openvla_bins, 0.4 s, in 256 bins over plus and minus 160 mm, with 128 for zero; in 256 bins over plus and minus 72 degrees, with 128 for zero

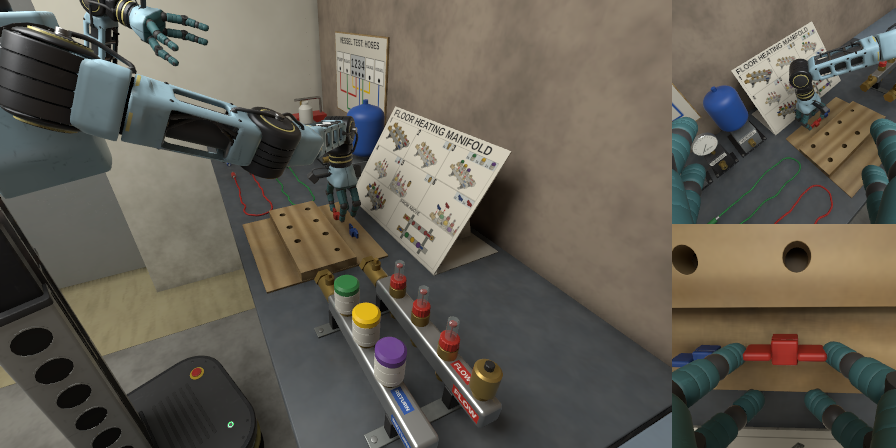R 21 -36 939, 6 87 48, -38 -43 82, 49, tips 18 -32 131, 19 33 131, -19 23 129, -19 -22 129. L -357 -437 830, 90 42 9, -27 71 -65, 112, tips 19 66 131, 19 -66 131, -19 -66 131, -19 66 131. Base. Camera 514, -4 -84 -54

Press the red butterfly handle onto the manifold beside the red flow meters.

145 143 64 128 128 128 79 128 128 128 128 130 128 128 129 128 128 127 128 128 128 128 128 128 128 255 128 128 128 128 128 128 128 128 128 128 128 128 128 128 128
